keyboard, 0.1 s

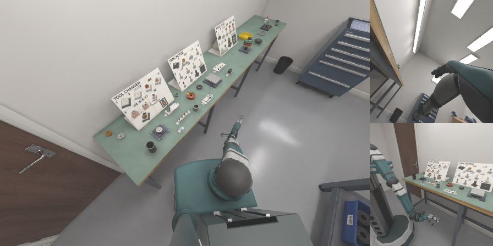R 486 982 620, 45 34 83, 26 -93 25, 96, tips 15 -12 123, 21 106 124, 4 106 125. Base. Camera 1736, 0 85 52, 100 0 0

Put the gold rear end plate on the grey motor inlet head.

B -1 0 0.1
